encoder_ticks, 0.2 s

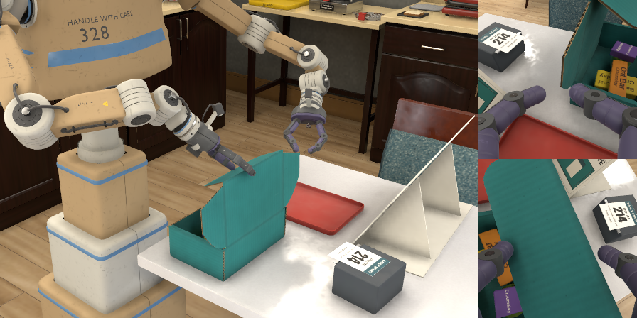R joints 45 15 -56 90 -46 -38 131, 477 21 234, 45 58 -68, 89 -37 28, 78, tips 0 -49 146, 0 46 146. L joints 35 45 -36 64 -55 23 112, 488 267 205, 41 -78 -47, -89 -46 0, 21, tips 0 19 145, 0 -18 145. Torso joints 627. Base. Camera 1237 -926 816, -57 71 -42, 77 63 2
2564,2219,1416,3070,1522,1611,3537,78,0,-49,146,0,46,146,2446,2564,1637,2781,1420,2307,3328,21,0,19,145,0,-18,145,627,0,0,2048

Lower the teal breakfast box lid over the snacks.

2609,2244,1447,3103,1431,1625,3615,81,0,-54,146,0,44,147,2444,2563,1638,2783,1422,2304,3329,30,0,23,146,0,-23,147,627,0,0,2048
